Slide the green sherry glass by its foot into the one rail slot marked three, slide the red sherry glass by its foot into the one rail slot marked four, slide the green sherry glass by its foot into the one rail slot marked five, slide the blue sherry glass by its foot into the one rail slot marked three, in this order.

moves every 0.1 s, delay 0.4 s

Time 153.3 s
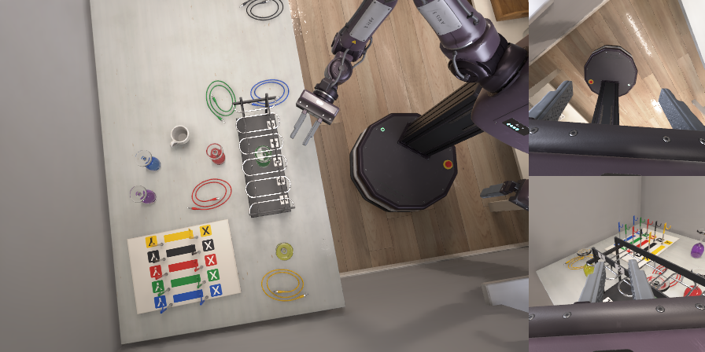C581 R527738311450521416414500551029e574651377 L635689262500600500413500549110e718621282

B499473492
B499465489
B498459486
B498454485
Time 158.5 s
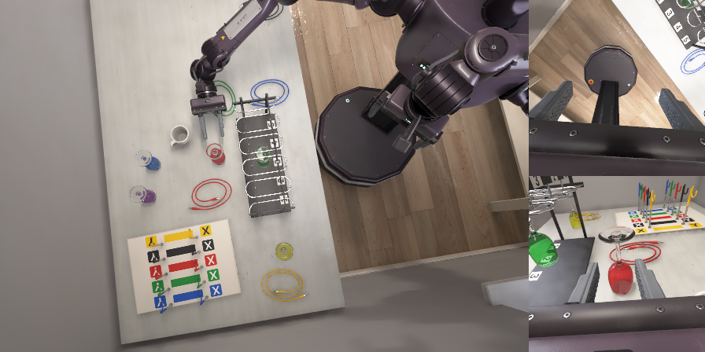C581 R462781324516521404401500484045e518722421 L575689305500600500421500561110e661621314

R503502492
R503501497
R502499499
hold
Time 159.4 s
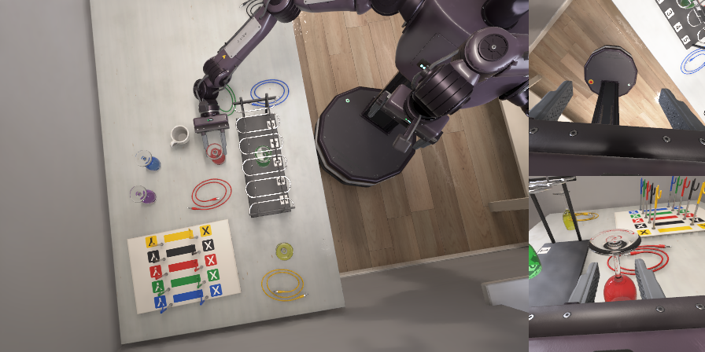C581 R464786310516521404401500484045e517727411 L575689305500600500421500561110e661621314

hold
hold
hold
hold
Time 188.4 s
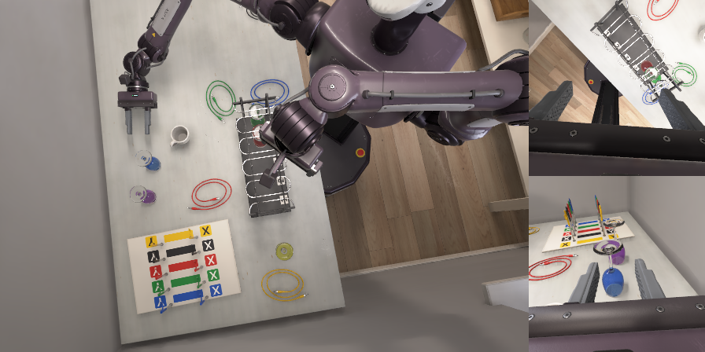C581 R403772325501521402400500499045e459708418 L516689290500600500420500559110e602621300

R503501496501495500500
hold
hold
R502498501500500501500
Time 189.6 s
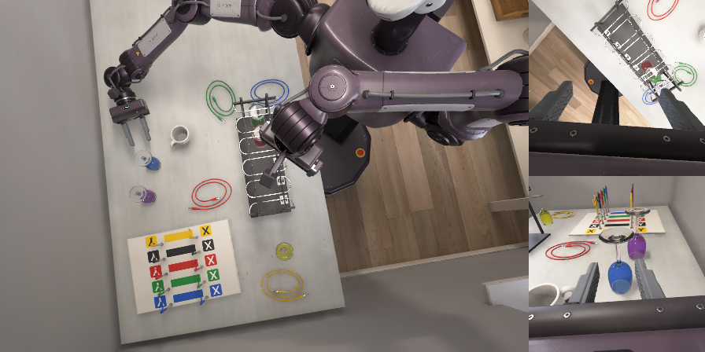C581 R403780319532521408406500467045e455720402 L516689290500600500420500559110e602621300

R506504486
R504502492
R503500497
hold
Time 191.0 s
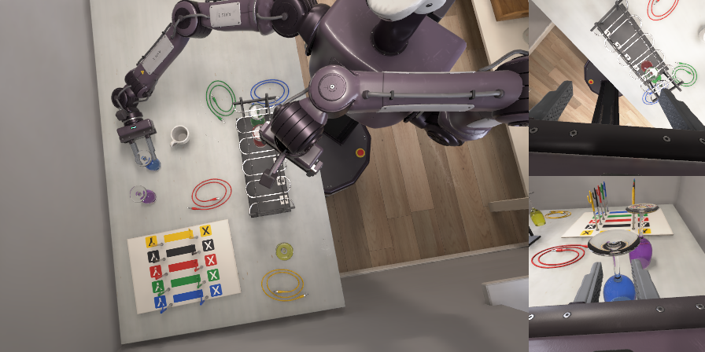C581 R408786305532521408406500467029e455723394 L516689289500600500420500559110e602621300

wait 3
R502495500500501500500
R502489500500502500500
R502480501500504501500
R503472502499506501500
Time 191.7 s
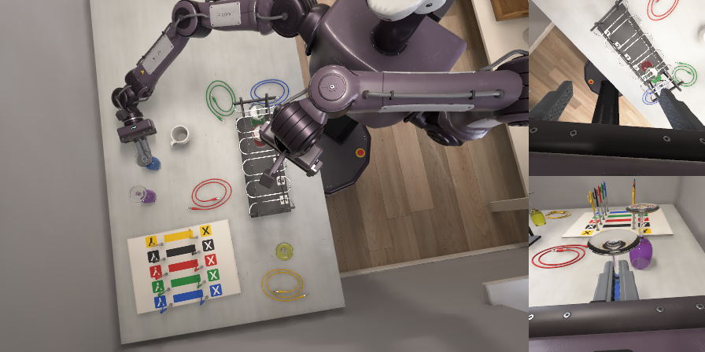C581 R408786305532521408406500467006e455723394 L516689289500600500420500559110e602621300

R504463502499509500500
R506456502500511500500
R506453503500512500500
R507453503500512500500
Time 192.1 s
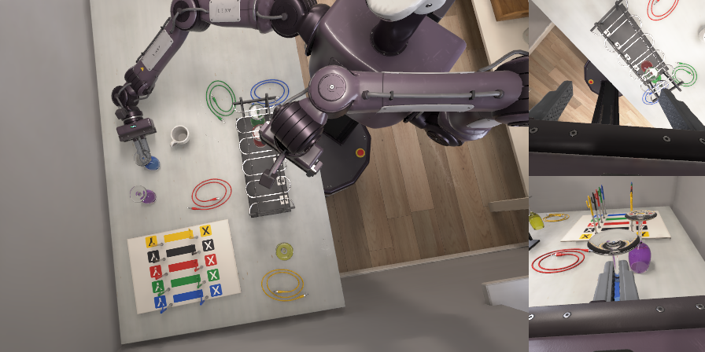C581 R408781305529521407405500470006e454719399 L516689289500600500420500559110e602621300

R507453502500512500500
R506452502499512500500 L501500500
R506453503499512500500
R507453503500512500500
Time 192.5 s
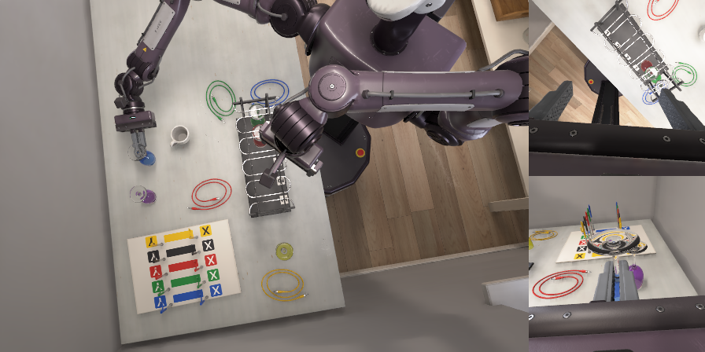C581 R409766305516521404401500484006e456705414 L516689290500600500420500559110e602621300

R507453503500512500500
R506454503499512500500e518481516
R506460502499511500500e515487512
R505467502500509500500e513490510
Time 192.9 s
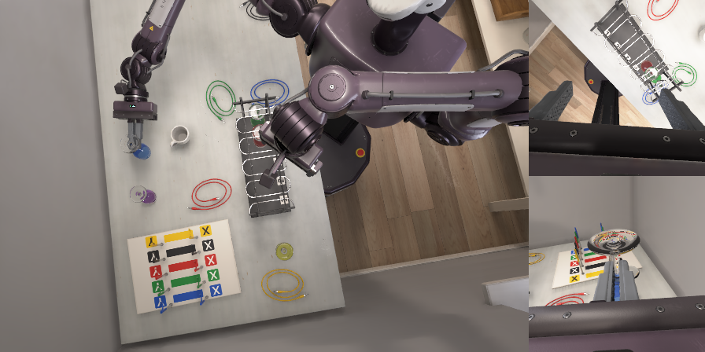C581 R411743307495521402400500505006e463691425 L516689289500600500420500559110e601621300

R503477502500506500500
R503485501500503501500
R502493500
hold
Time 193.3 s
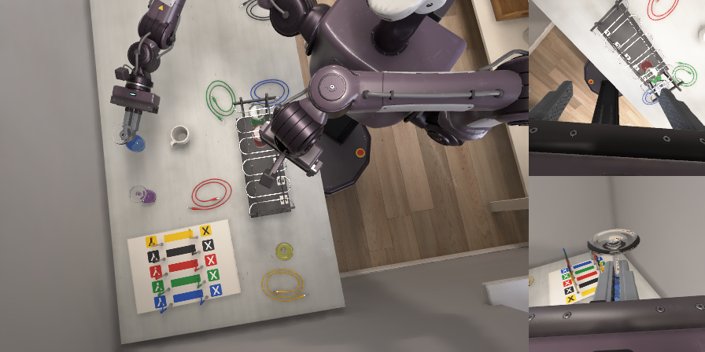C581 R413724308477520405403500524006e471681433 L516689290500600500420500559110e601621300

hold
hold
hold
B498504499
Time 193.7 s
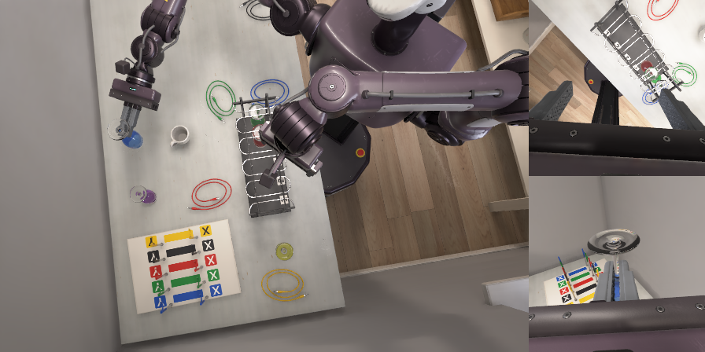C581 R414717308471521407404500529006e474679435 L516689290500600500420500559110e601621300

B494511498
R504498500500501500500 B490519497
B486527496
B482534495
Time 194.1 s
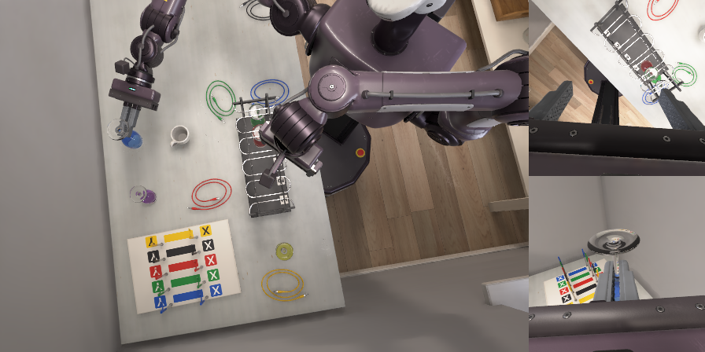C581 R414717308471521406404500529006e474679435 L516689290500600500420500559110e601621300

B478541493
B475546492
B473550492
B471554491
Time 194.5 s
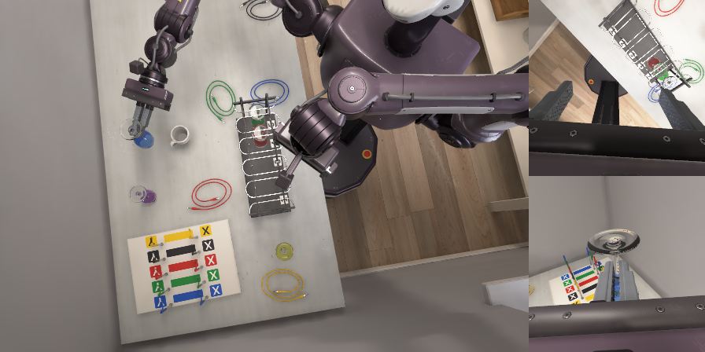C581 R424717308470521407405500531006e483678435 L526689289500600500420500560110e610621298

B470557490
B469559490
B468560490
B468560490
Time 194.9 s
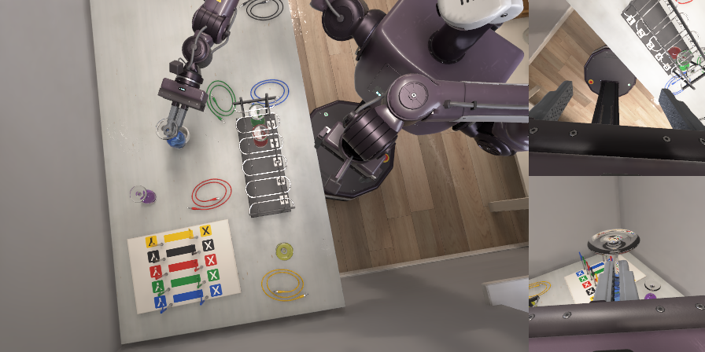C581 R447717309467521408406500533006e507679433 L548689286500600500422500562110e631621294

B469559491
B470556491
B472553491
B474549492
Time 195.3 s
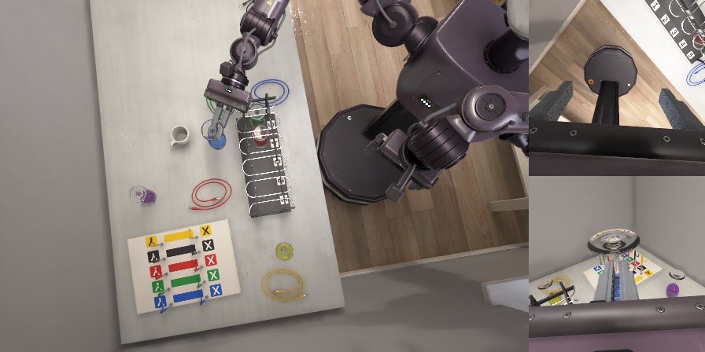C581 R475717308464521409407500536006e538679431 L575689282500600500424500565110e658621288

B477544493
B480537494
B484531495
B487524496
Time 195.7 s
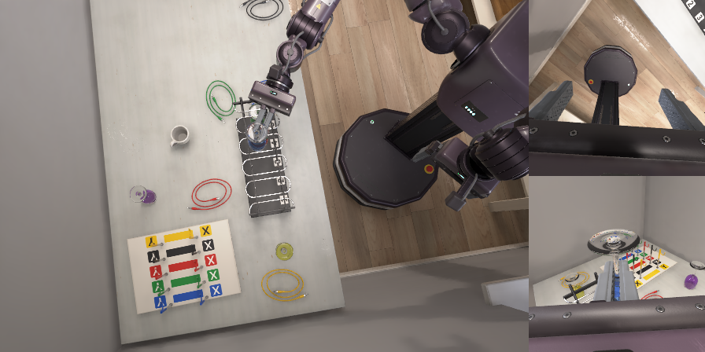C581 R501717307462521410408500539006e569679427 L601689278500600500425500567110e683621281

B491516497
B495508498
hold
hold
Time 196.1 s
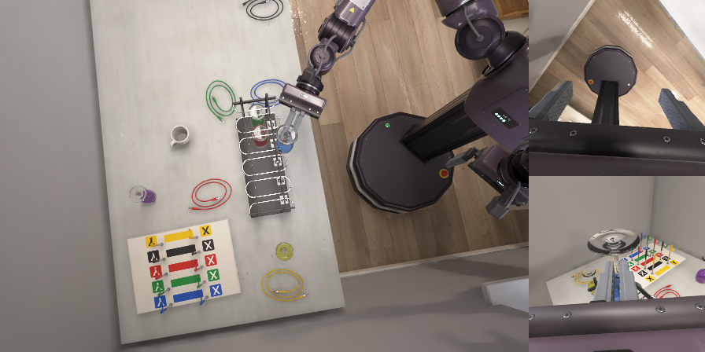C581 R518717305460521411409500541006e589679424 L617689275500600500427500568110e701621276

hold
hold
hold
hold
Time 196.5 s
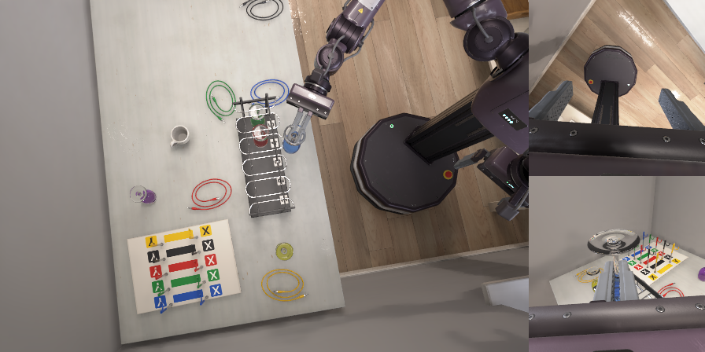C581 R521717305460521411409500541006e595679424 L620689275500600500427500568110e705621275

hold
hold
hold
hold
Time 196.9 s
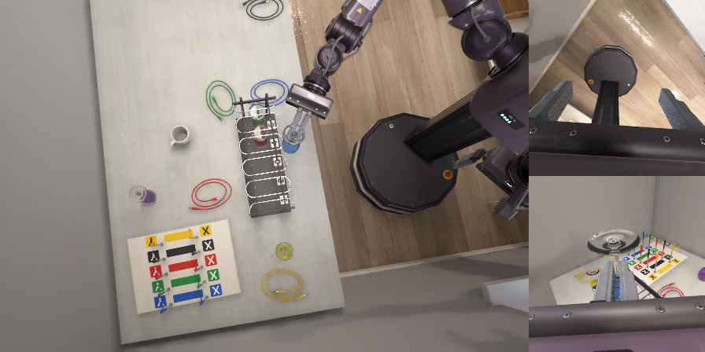C581 R521717305460521411409500541006e595679424 L620689275500600500427500568110e706621275

R504502500500501500500
R507507501500502500500
R511516503500503500500
R515525504500505500500
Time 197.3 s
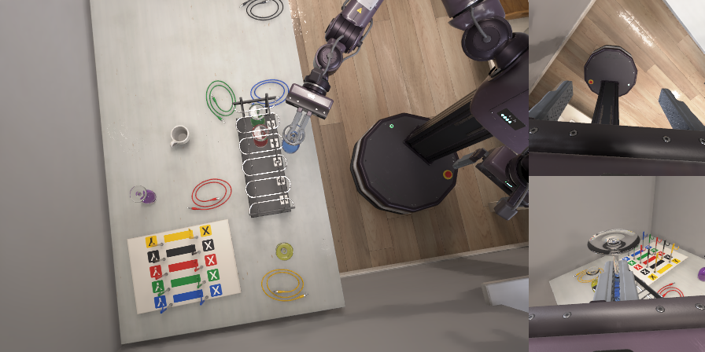C581 R521717305460521411409500541006e595679424 L620689275500600500427500568110e706621275

R516536504500508501500
R515545504500510501500
R511549504500512500500
R507549503500514500500
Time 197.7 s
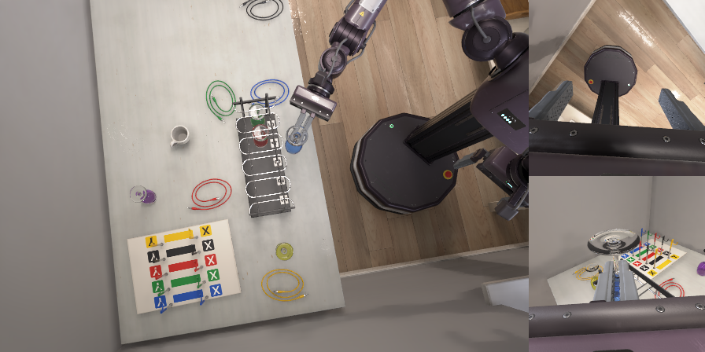C581 R523721306457521412410500544006e595678424 L620689275500600500427500568110e706621275

R503546503500515500500
R500543503500516500500
R498542502499517500500
R497540502499517500500
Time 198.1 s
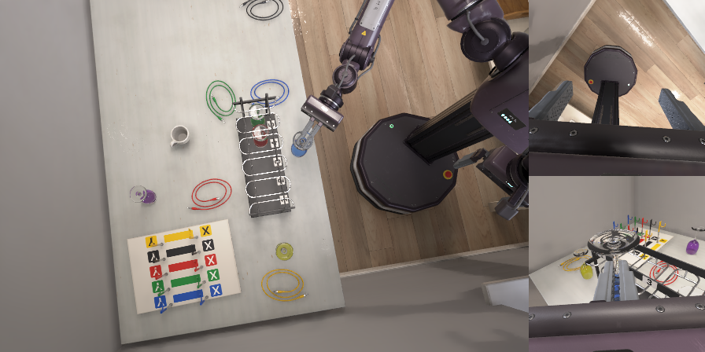C581 R529743308443521421419500559006e590682421 L620689275500600500427500568110e706621275

R496532501500516501500
R495523501500513501500
R496512500500509500500
R497503500500505500500
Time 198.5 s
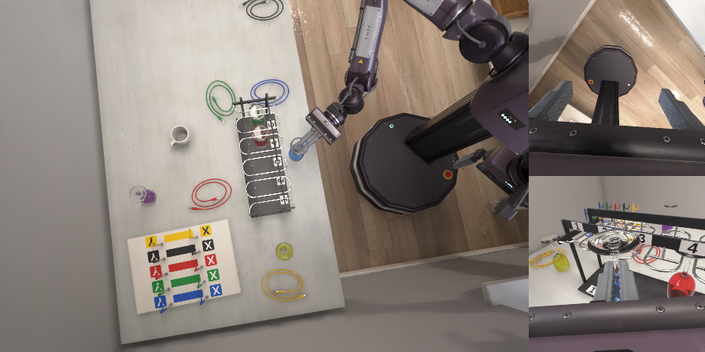C581 R528760309427521435433500575006e580698413 L620689275500600500427500568110e706621275

R499499500500503500500
hold
R501498499
hold
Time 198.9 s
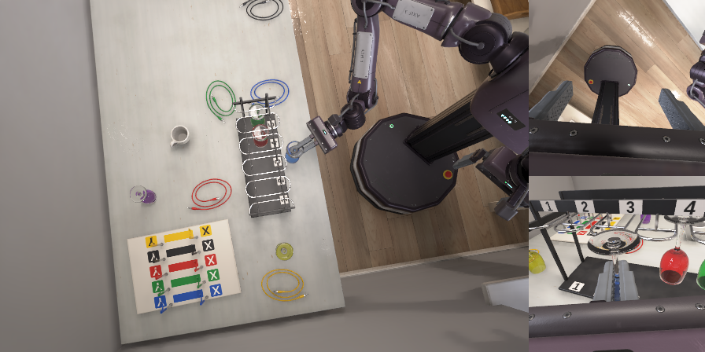C581 R526772309415521451450500586006e576712404 L620689275500600500427500568110e706621275

hold
hold
R500499501500502500500
R497499501500505500500
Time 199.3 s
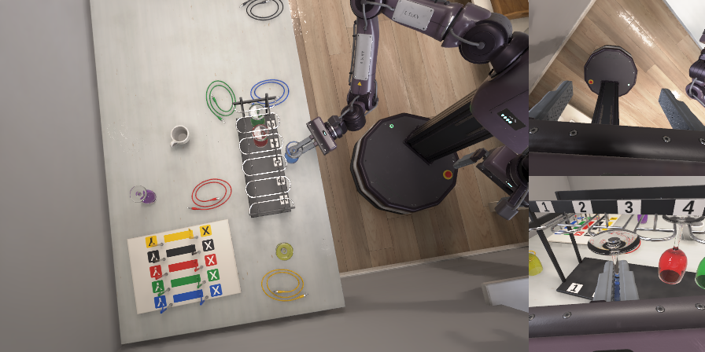C581 R525772309415521452451500587006e576713404 L620689275500600500427500568110e706621275

R493498500500509501500
R490498500500514501500
R489499500500516500500e494520476
R488499500500515500500
R484498499500513500500
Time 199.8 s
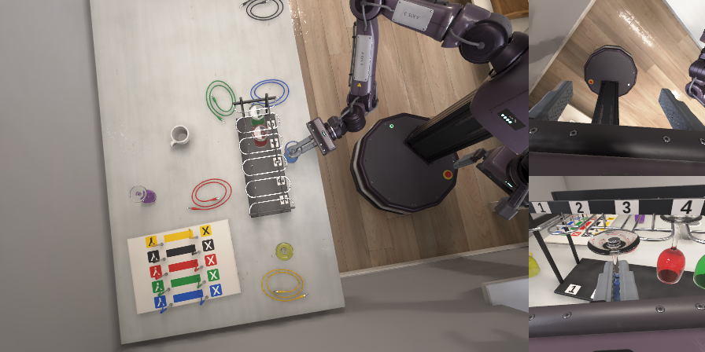C581 R524772310413521455454500589006e576714403 L620689275500600500427500568110e706621275

R480499498500510500500
R477499497
R476500496
R478500497500500500500
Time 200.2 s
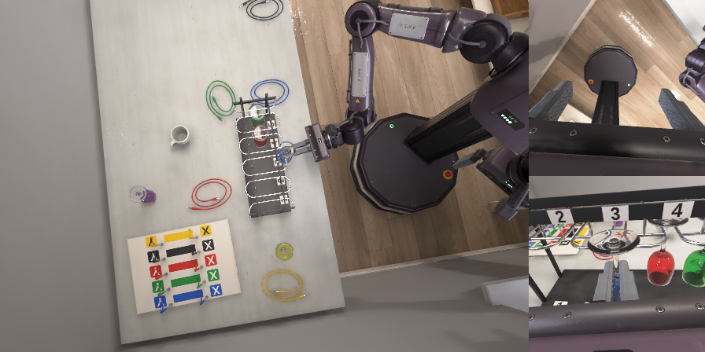C581 R519772309405521475475500597006e574723393 L620689275500600500427500568110e706621275

R482501498
R488500498
R493499498
R498499499
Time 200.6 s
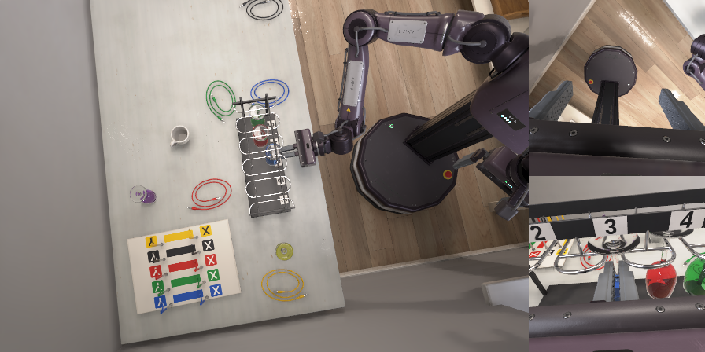C581 R508772308403521484484500599006e573725389 L620689275500600500427500568110e706621275

R501500500
hold
hold
R502499500500500500523
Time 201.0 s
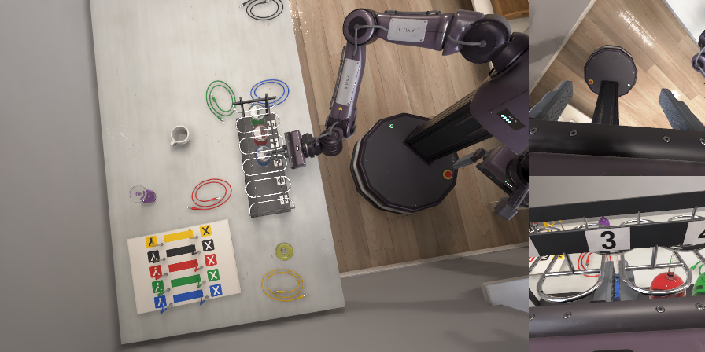C581 R501773307404521484484500599006e573724389 L620689275500600500427500568110e706621275

hold
hold
hold
hold
hold
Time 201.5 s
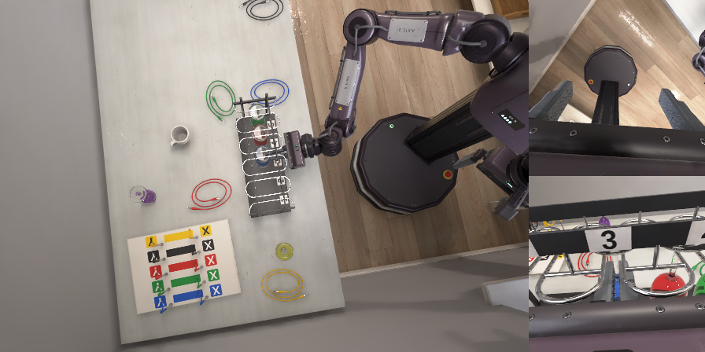C581 R501773307404521484483500599006e573724389 L620689275500600500427500568110e706621275

R504499500
R508498501
R516498503
R525497504
R532497504500498500500
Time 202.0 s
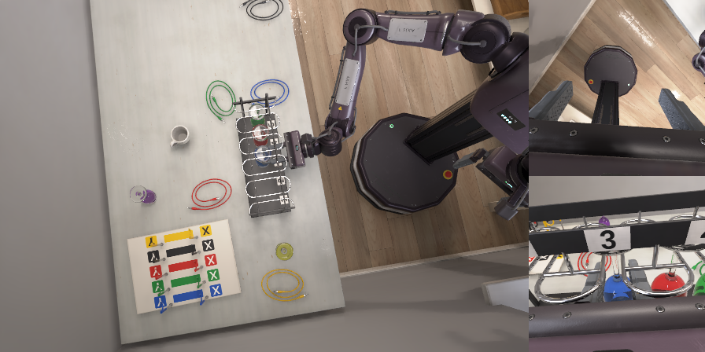C581 R501773307404521484483500599029e573724389 L620689275500600500427500568110e706621275

R537498504500494501500
R533499505500490501500
R524499503500486501500
R518499501500483501500
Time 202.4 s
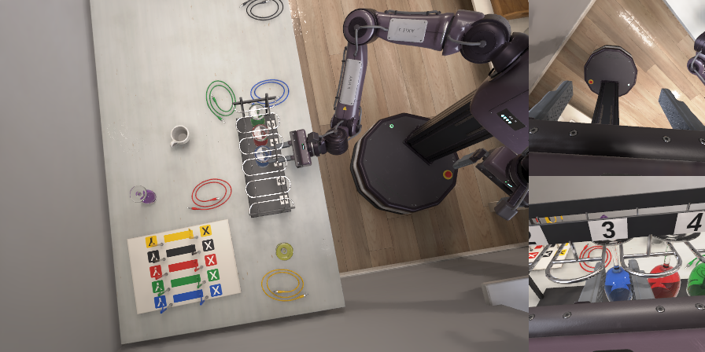C581 R507773308404521484483500599029e573725390 L620689275500600500427500568110e706621275

R517500501500482500500
R520493505500486499540
R527480511500493500540
R530471513500497500540
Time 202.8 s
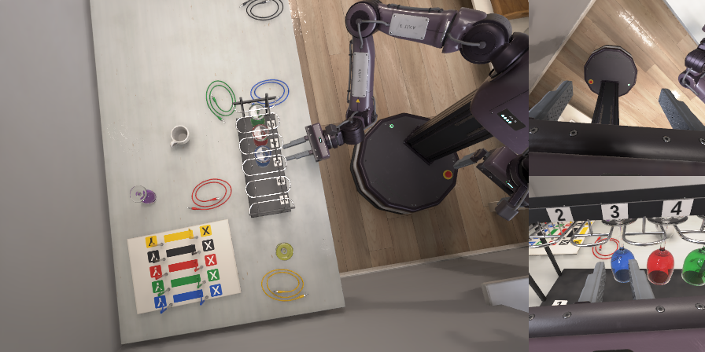C581 R521772310407520470469500595029e574721396 L620689275500600500427500568110e706621275

R526470513500499500540
R519475511500501501534
R512484507
R507492503
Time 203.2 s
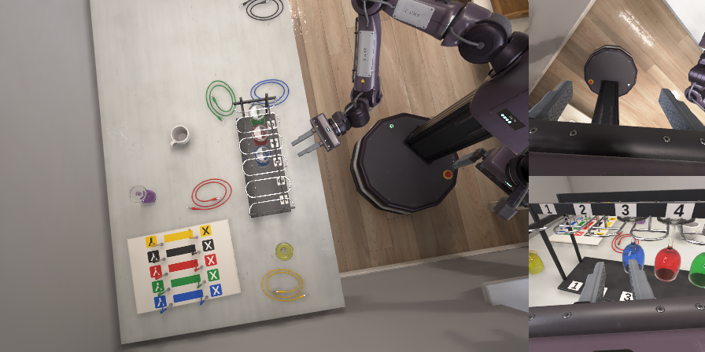C581 R530769313415521452451500587031e577711406 L620689275500600500427500568110e706621275

R503496501500500500500
hold
hold
hold
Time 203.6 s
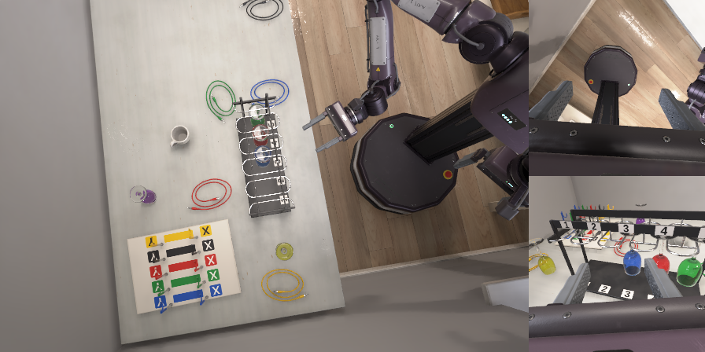C581 R538758317415521452451500587074e579704410 L620689275500600500427500568110e706621275

hold
hold
hold
hold
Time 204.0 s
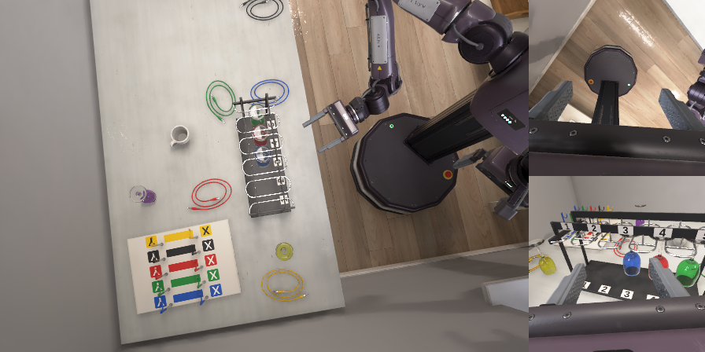C581 R538757318415521452451500587080e579703411 L620689275500600500427500568110e706621275

hold
hold
hold
hold
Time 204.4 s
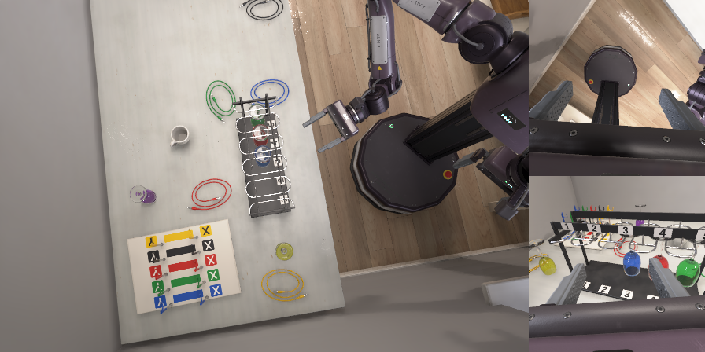C581 R538758318415521452451500587080e579703411 L620689275500600500427500568110e706621275

hold
hold
hold
hold
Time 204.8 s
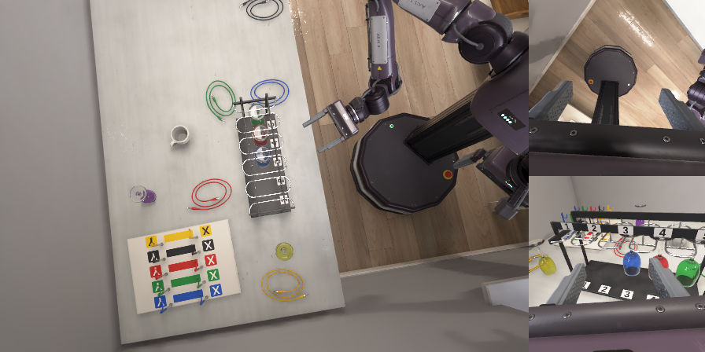C581 R538758318415521452451500587080e579703411 L620689275500600500427500568110e706621275

done
